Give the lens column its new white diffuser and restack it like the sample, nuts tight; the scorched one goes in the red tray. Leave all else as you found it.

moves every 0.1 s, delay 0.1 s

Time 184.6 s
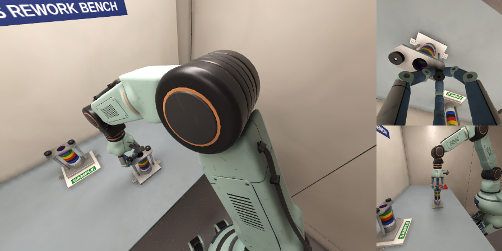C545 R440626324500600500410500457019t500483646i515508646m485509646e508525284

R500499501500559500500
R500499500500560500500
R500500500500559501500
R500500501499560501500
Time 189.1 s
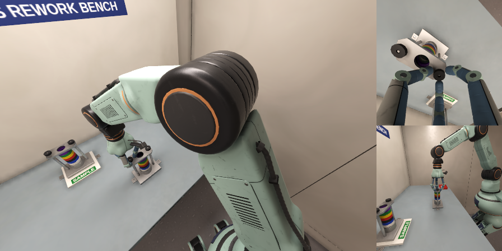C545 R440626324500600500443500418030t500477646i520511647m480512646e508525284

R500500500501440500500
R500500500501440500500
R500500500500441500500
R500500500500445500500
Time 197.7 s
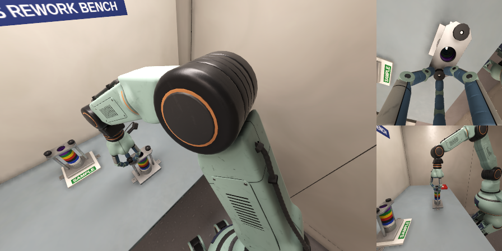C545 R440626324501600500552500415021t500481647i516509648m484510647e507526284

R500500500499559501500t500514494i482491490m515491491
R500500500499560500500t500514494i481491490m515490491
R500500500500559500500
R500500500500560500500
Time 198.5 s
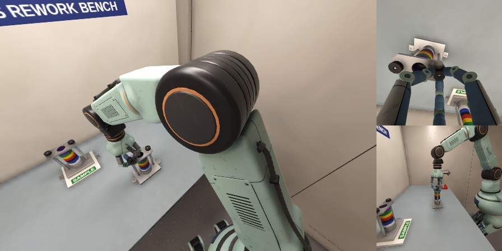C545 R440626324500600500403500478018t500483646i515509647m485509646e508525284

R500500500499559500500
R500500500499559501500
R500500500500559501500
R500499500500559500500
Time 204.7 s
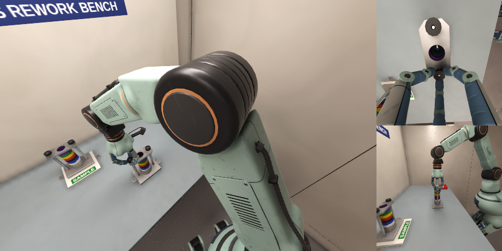C545 R440626324500600500493500400019t500483647i515508647m485509646e507526285

R500500500500558500500
R500500500500557500500t500513494
R500500500500558500500
R500500500499557501500
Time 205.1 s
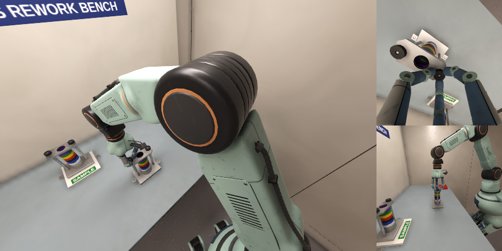C545 R440626324500600500426500433018t500483646i515508647m485509646e507526284

R500500500499558501500
R500500500500555500500
R500500500500547500500
R500500500499538500500
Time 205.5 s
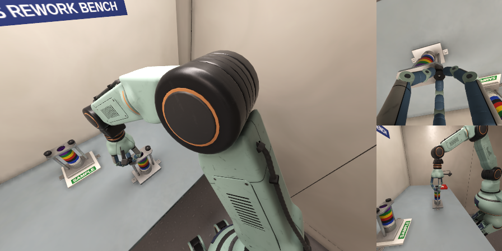C545 R440626324500600500401500512018t500483646i515508647m485509646e508525284

R500500500499534500500t500511495i484493492m512491493
R500500500500533500500t500509496i487494494m510492494
R500499500500533500500
R500499500500533501500
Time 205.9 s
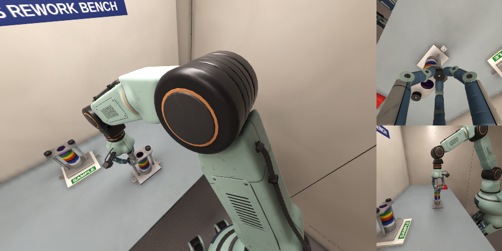C545 R440626324500600500421500561019t500483646i515509647m485509646e508525284

R500500500500533501500
R500500500500533500500
R500500500500533500500
R500500500500533500500
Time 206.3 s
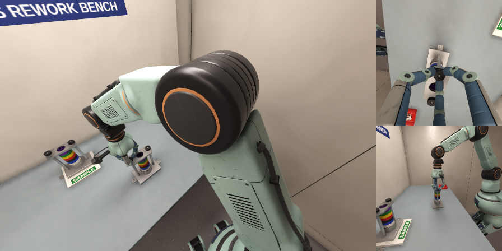C545 R440626324500600500460500592019t500483646i516508647m485509646e508525284

R500500500500533500500
R500500500500533500500
R500499500500532500500t500511495i483495492m510490493
R500499500500532500500t500512494i481495491m511488492
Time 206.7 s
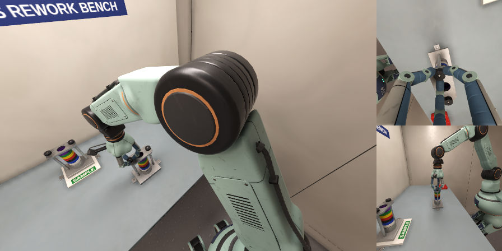C545 R440626324500600501508499600019t500483646i516507647m486510646e507525284

R500500500500524501500t500513494i479494490m512486492
R500500500500516501500
R500499501500512500500i479496490
R500500500500498500500m511484491
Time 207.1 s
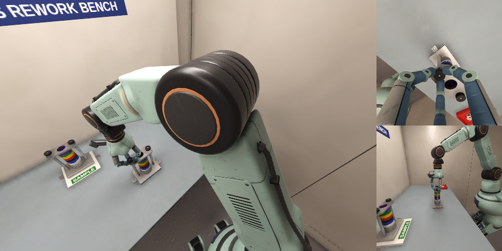C545 R440626324500600501543500590019t500483646i517506647m486512646e508525284

hold
Ri480498491m512482491
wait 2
Rt501511495i485496493m512488493
Rt500504499i494500498m504494498
Rt500499500i501501500m499500500
R501499499500501500500t500497500i502502500m497501500
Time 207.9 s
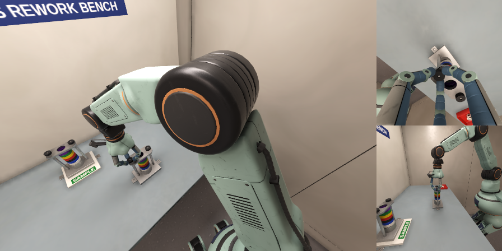C545 R440626324499600501541500591019t500483647i516506647m485512647e508525284

R502495500t500495500i503503500m495502500
R503489502t500485499i513510499m486506499
R508480506t500475500i524517498m478511500
R515473511t500468500i529519499m471515500
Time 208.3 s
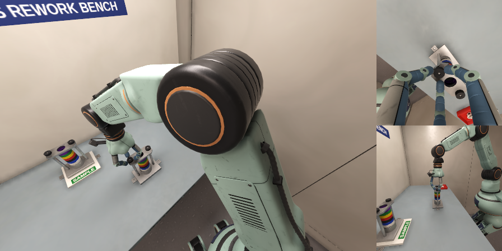C545 R441623325500600501542500591041t500471647i525512647m476516647e510524283

R526471518t500465500i531519500m468517500
R534473524t500464499i531518500m467518499
R539477528t500477500i522513500m477513499
R541482529t500488500i512507499
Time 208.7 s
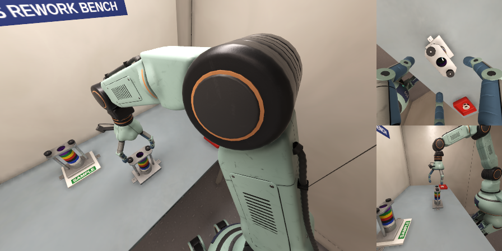C545 R451612332499600501542500591121t500431647i559534648m441534648e517520282

R542488529t500495499
R540492528t500498499m499500500
R535497525
R527501519
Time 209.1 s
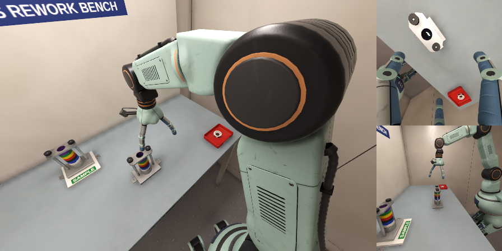C545 R471606346499600500542500591142t500418646i571541647m429541647e527517283

R516505512
R508506506
R503504502
hold
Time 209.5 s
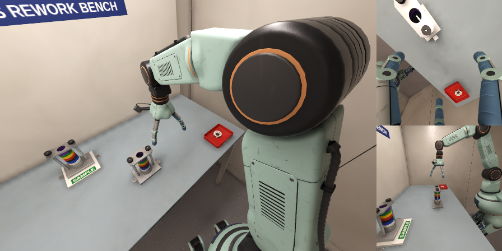C545 R477608350499600500542500591142t500418646i571541647m429541647e527518284

R500500500
hold
hold
hold
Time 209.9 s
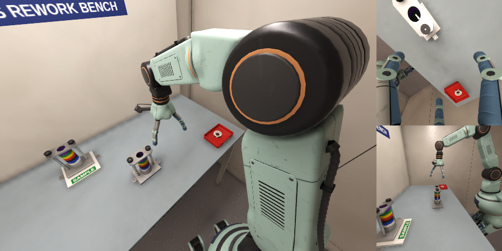C545 R477608350499600501542500591142t500418646i571541647m429541647e527518284

hold
hold
hold
hold
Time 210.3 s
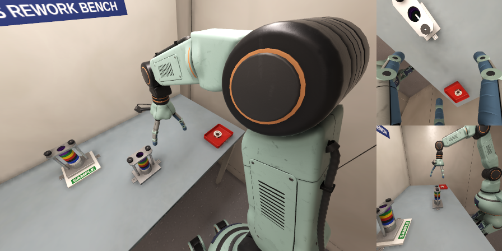C545 R477608350499600501542500591142t500418646i571541647m429541647e527518284

done
